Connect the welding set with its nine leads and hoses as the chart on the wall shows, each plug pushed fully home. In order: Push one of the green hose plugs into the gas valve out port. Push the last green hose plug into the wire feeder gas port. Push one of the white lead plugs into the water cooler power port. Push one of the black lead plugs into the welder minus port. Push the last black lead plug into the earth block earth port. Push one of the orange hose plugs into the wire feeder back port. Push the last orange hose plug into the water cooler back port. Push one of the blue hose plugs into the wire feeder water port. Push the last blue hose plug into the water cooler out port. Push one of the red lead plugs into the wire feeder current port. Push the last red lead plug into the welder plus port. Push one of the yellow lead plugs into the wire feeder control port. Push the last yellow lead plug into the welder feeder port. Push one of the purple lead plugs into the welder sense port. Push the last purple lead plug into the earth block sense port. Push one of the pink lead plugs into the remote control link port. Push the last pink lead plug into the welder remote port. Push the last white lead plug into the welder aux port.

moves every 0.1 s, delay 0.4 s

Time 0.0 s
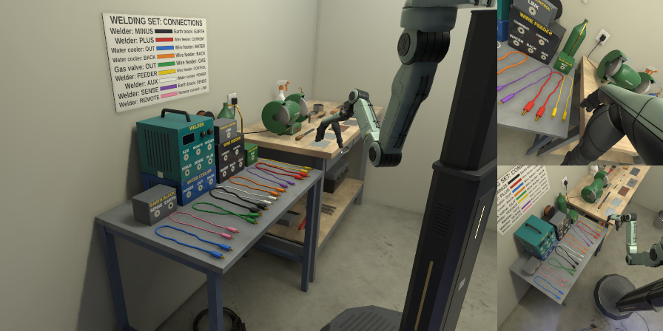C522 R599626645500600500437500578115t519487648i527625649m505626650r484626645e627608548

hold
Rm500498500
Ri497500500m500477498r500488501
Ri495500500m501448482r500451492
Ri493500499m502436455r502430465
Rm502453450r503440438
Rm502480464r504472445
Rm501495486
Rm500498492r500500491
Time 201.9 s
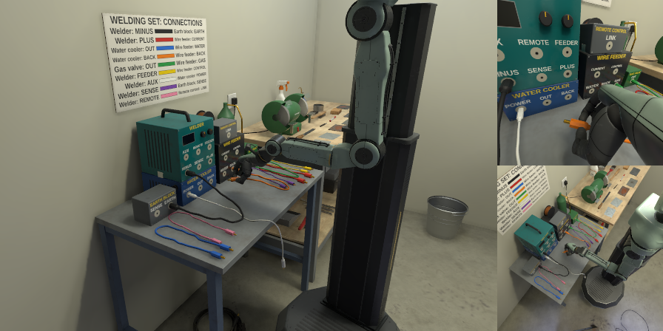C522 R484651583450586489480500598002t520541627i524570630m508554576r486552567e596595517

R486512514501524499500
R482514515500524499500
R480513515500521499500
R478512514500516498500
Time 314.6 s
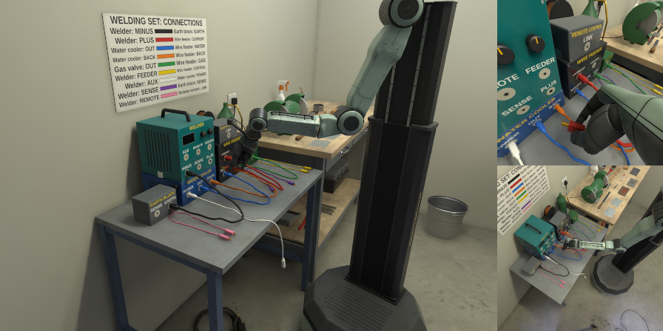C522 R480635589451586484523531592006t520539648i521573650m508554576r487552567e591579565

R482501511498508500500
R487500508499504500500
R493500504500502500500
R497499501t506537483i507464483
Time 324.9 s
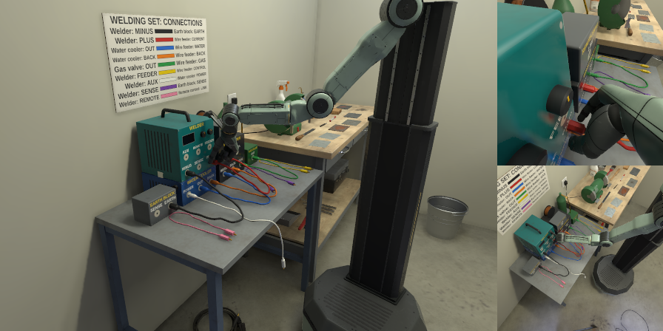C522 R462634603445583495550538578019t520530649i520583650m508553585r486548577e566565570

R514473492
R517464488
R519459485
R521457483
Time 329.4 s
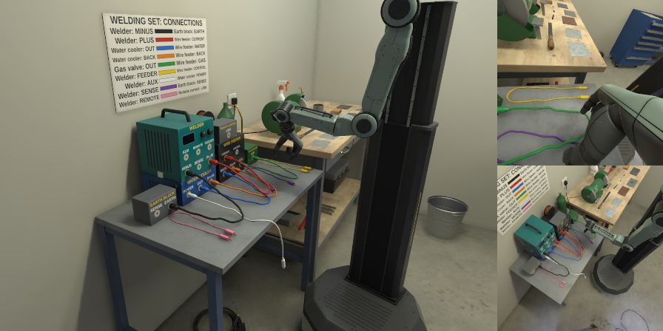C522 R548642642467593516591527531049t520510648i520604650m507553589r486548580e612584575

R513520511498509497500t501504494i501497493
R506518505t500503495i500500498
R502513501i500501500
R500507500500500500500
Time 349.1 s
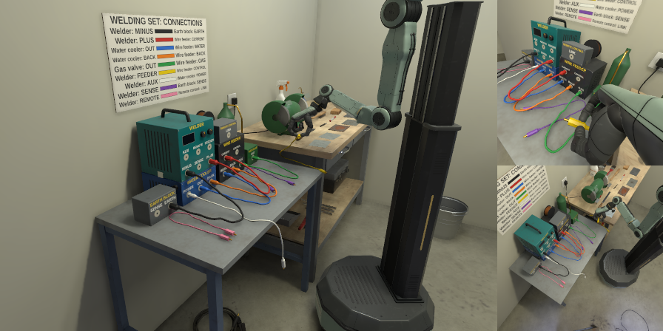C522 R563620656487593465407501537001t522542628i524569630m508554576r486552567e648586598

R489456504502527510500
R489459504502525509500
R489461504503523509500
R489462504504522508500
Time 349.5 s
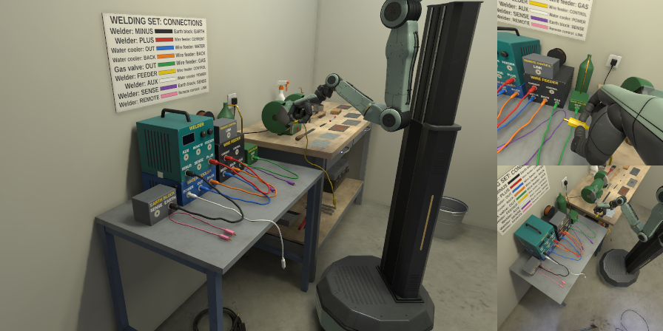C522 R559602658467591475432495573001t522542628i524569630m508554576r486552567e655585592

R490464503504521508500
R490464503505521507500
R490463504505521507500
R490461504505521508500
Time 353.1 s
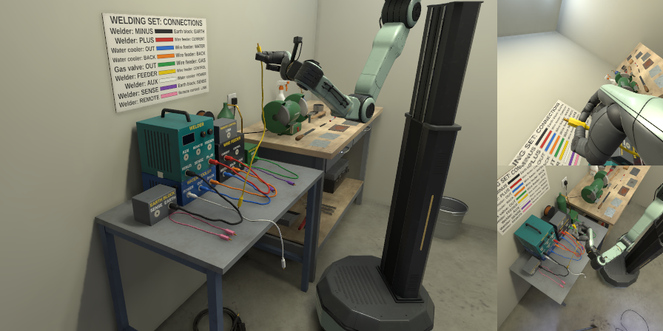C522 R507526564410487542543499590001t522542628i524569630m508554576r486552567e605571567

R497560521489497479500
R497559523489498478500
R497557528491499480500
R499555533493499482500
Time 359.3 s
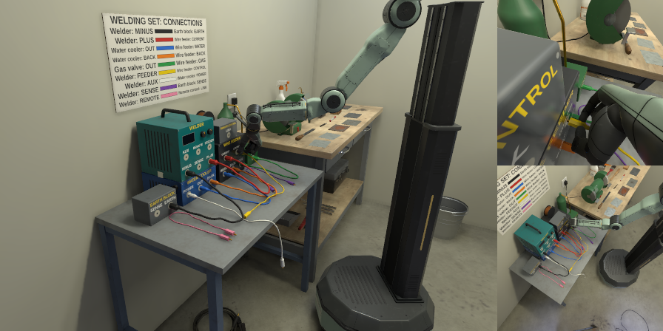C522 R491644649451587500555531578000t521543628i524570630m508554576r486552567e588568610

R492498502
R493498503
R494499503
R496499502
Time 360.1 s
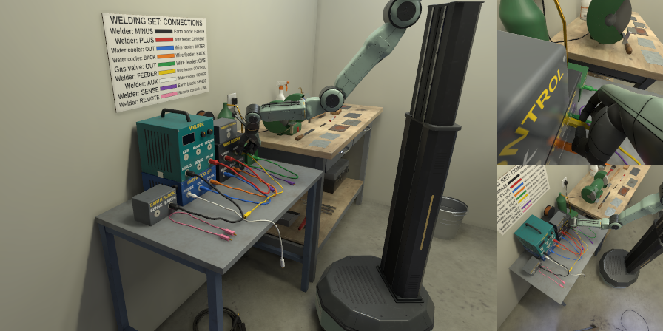C522 R491644650451587500555531578000t521543628i524570630m508554576r486552567e588568611

hold
hold
hold
R500499500
hold
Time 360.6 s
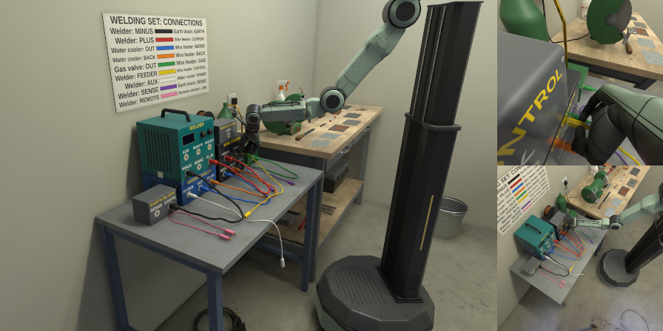C522 R491644649451587500554531578000t522543628i524570631m508554576r486552567e588568611

R501500499
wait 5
Rt502512494i502488494
Rt499500500i500499500
Rt500499500i500501500
hold
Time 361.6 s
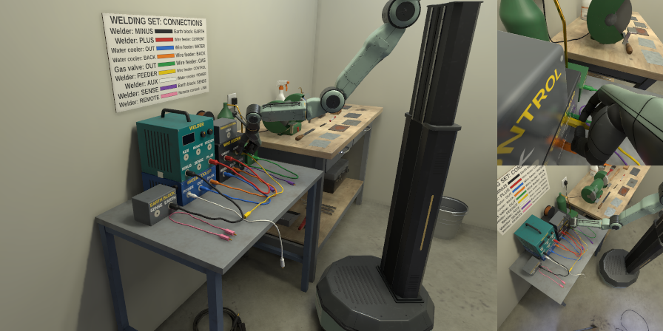C522 R491644649451587500554531578001t522542628i524570631m508554576r486552567e589569611

Rt500500499i500500499
Rt500499499i500500499
Rt500495500i499505499m500500501r500500501
Rt500491502i499509500m500499506r500498505
Rt500493500m500499507r500496508
Rt500497500i500503500m500500507r500497508
R501498500m500500507r500499507
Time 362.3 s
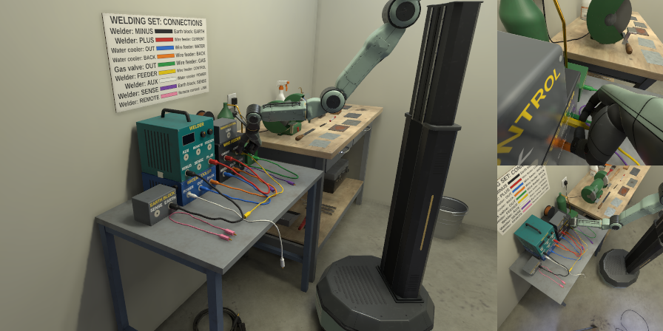C522 R491644649451587500554531578005t522539628i524573630m508554576r486552567e589569610

R503495500t500501500i500499500m500499506r500500505
R507490498m500499505
R511482494
R515478487501497500500
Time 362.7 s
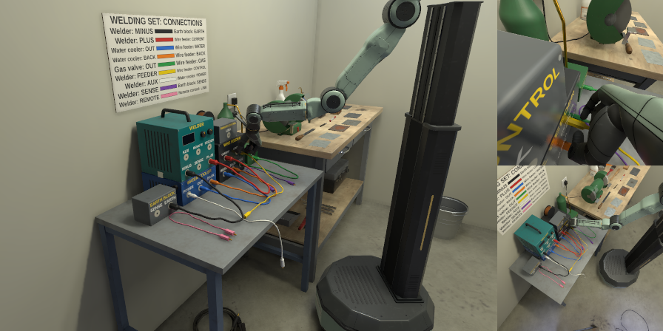C522 R491643649450587500554531578015t522533629i523580630m508554585r486549576e589569610

R519477480502492500500
R523481471502486499500
R526488463503480499500
R528495457504475499500
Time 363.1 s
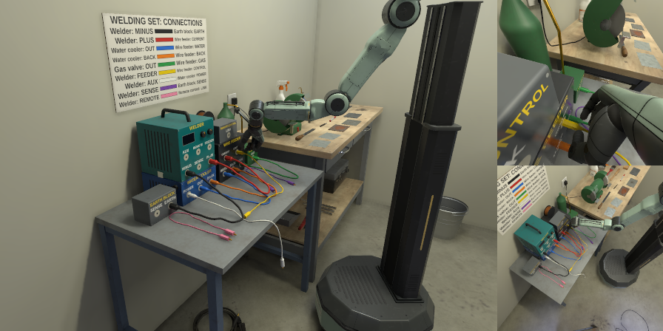C522 R496636646450587499553531579013t522533629i523580630m508552589r486549579e596573609

R529500454505471500500
R526501452505469500500
R521499448505469500500
R513497444504469501500
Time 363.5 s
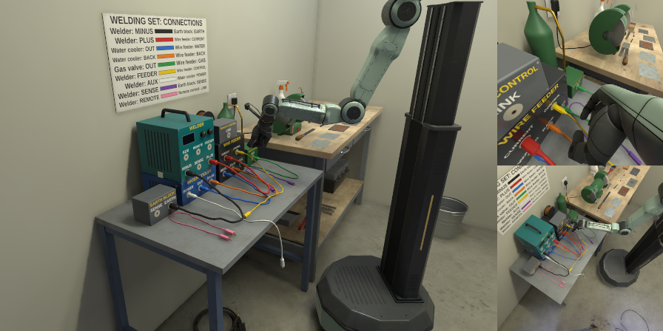C522 R506630630453588490529526592013t522533629i523580630m508552589r486549579e614581603

R504495441504469502500
R498493443504471502500
R495493449503474502500
R494496461502480502500
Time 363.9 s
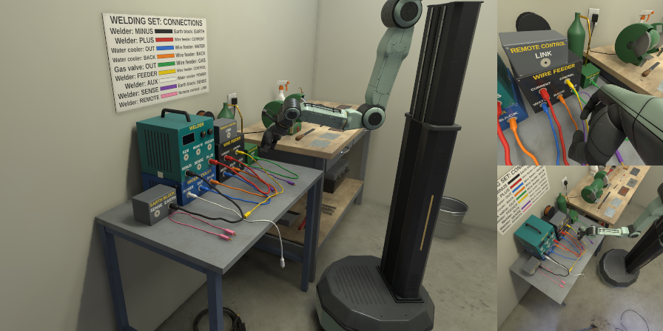C522 R515630607461589477484518597013t522533629i523579630m508552589r486549579e631585601

R495498475501486502500
R497500487500492501500
R499500495
R500500499499499500500
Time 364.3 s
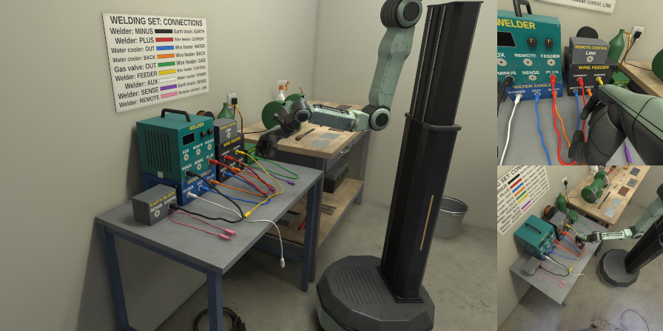C522 R513627585469590470449511585013t522533629i523579630m508552589r486549579e633585599

hold
hold
hold
B500500502
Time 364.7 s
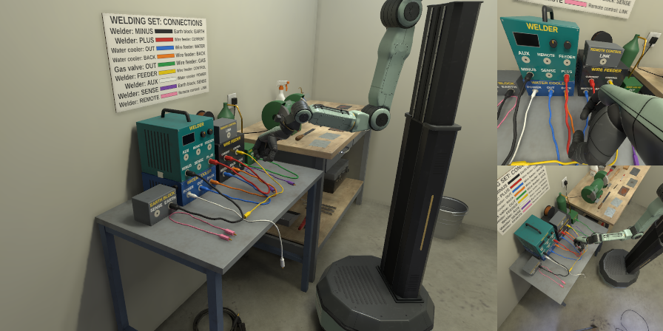C522 R513627581471590468443511581013t522533629i523579630m508552589r486549579e633585599

B500500507
B500500516
B500500524
R500500499 B500500532
B500500539
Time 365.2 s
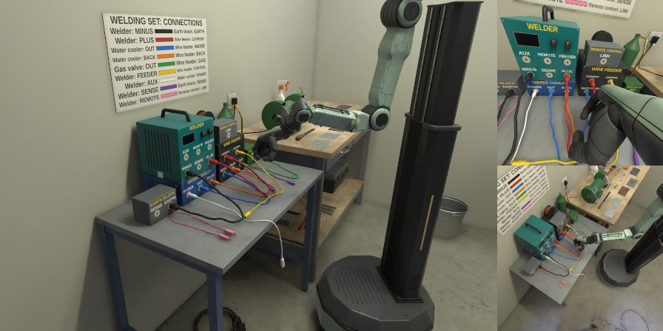C522 R513627581471590467443511581013t522533629i523579630m508552589r486549579e633585599

R500500499 B500500546
B500500551
B500500556
R501500499 B500500560
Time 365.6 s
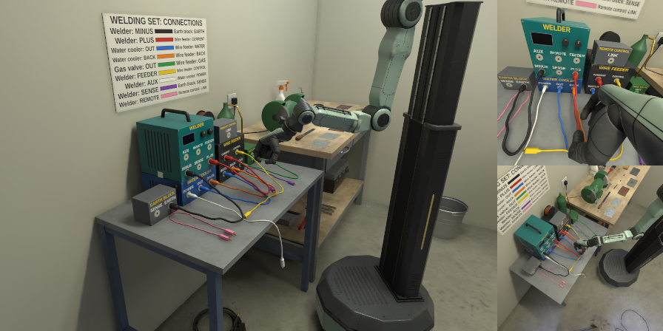C522 R515627568473590465436511576013t522533629i523579630m508552589r486549579e633585596

B500500564
B500500565
B500500566
B500500566
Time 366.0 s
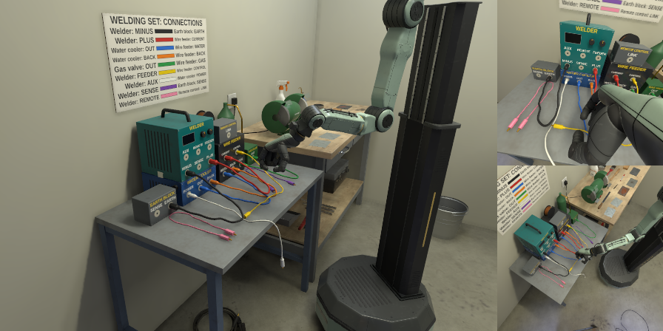C522 R522627544479590461425511565013t522533629i523579630m508552589r486549579e635585591

B500500565
B500500563
B500500559
B500500555
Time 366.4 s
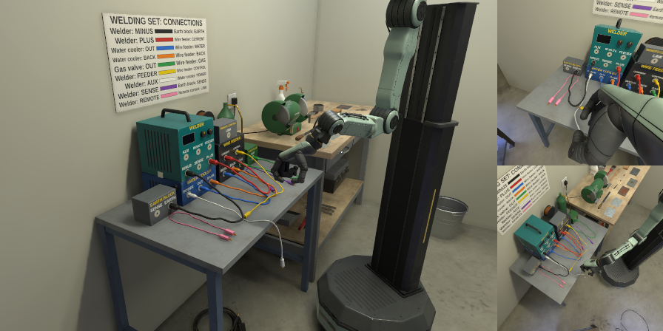C522 R537627517488590458413511549013t522533629i523579630m508552589r486549579e638585585

B500500550
B500500544
R499500500 B500500537
B500500530
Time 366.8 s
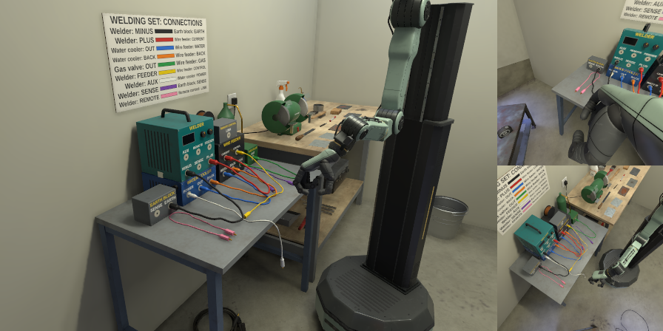C522 R555627494496590456406511532013t522533629i523579630m508552589r486549579e642585580

R499499501 B500500522
B500500514
R499500501
B505500501
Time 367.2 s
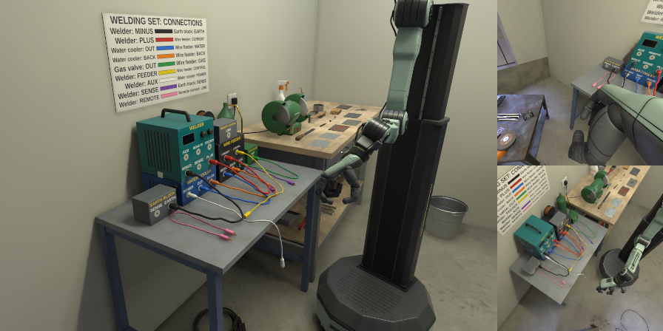C522 R570627481501590456402511519013t522533629i523579630m508552589r486549579e644585577

B515500500
B527500500
B537500499
B545500499
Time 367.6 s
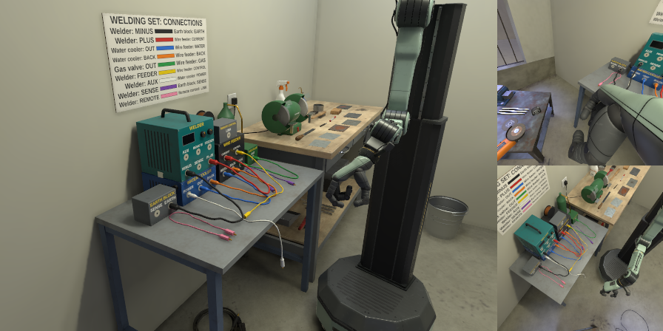C522 R574627478503590456402511516013t522533629i523579630m508552589r486549579e644585576

B551500500
B555500500
B557500500
B555500500
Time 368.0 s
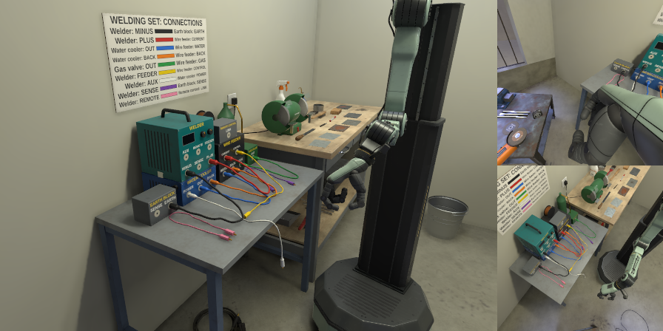C522 R565627469503590456402511516013t522533629i523579630m508552589r486549579e634585566

B551500501
B544500500
B535500500
B526500500
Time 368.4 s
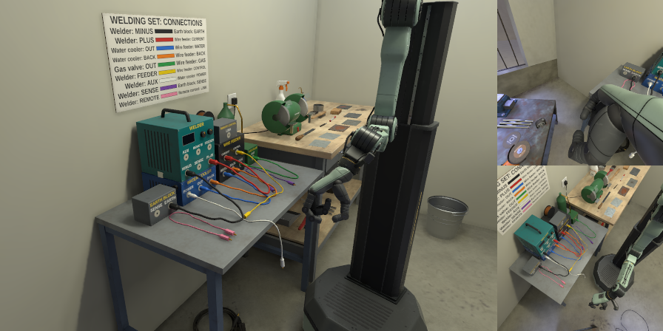C522 R548627451503590456402511516013t522533629i523579630m508552589r486549579e617585548

B515500500
B504500499
B500500494
B499500486
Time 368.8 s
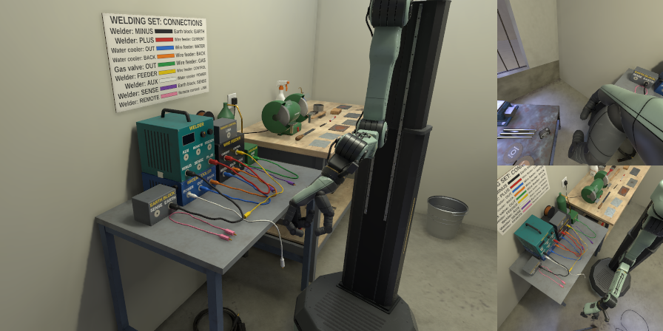C522 R535627438503590456402511516013t522533629i523579630m508552589r486549579e605585536

B500500477
R498501500 B500500470
B500500463
B500500457
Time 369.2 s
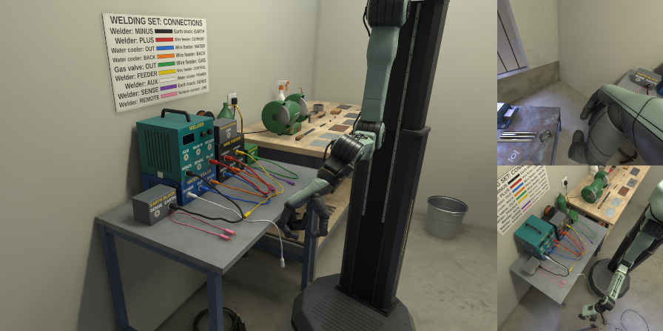C522 R532627438502590456402511517013t522533629i523579630m508552589r486549579e604585536

B500500451
R500499501 B500500446
B500500441
B500500438
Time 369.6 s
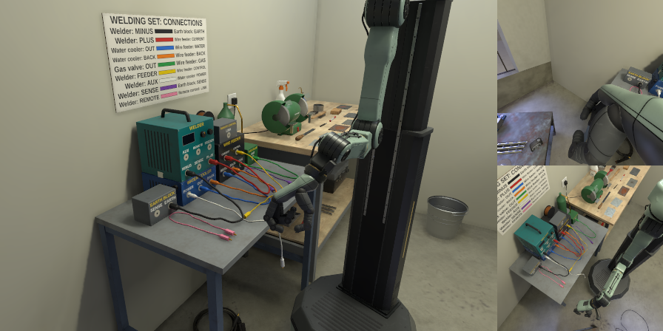C522 R520627448498590456404511526013t522533629i523579630m508552589r486549579e601585538

B500500436
R500500501 B500500435
B500500434
B500500433
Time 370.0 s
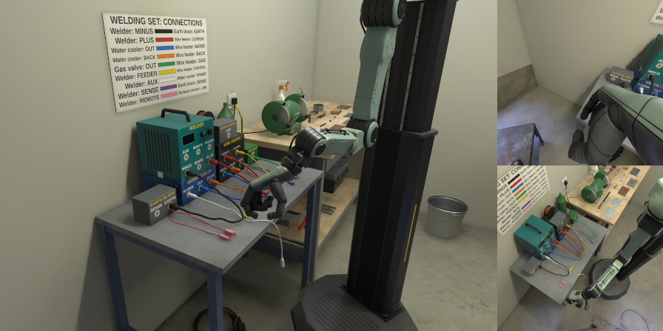C522 R502627467491590457410511542013t522533629i523579630m508552589r486549579e598585543

B500500435
B500500438
B500500441
B500500444
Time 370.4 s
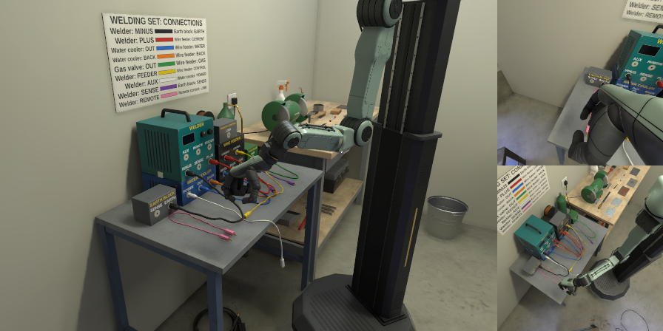C522 R486627494482590460420511560013t522533629i523579630m508552589r486549579e595585549

B500500449
B500500455
R500500499 B500500461
B500500467
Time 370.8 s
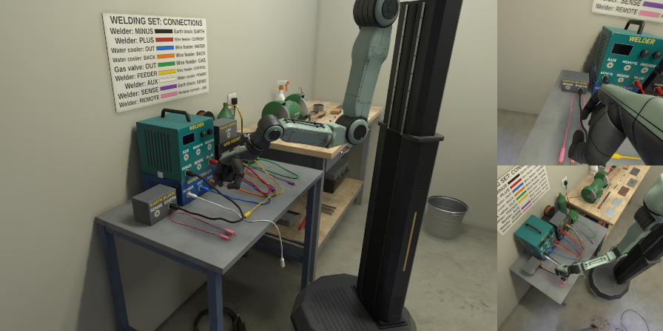C522 R476627521475590464433511573013t522533629i523579630m508552589r486549579e593585555

B500500475
R500500499 B500500483
R500500498 B500500490
hold
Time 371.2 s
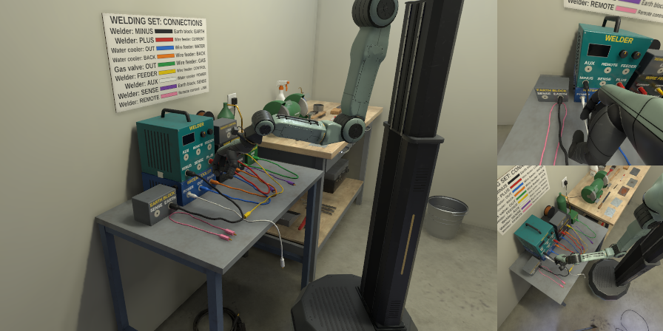C522 R472627541470590467443511582013t522533629i523579630m508552589r486549579e592585559

hold
hold
R505502501500497500500t500499500 B500500500
R512505502501492501500
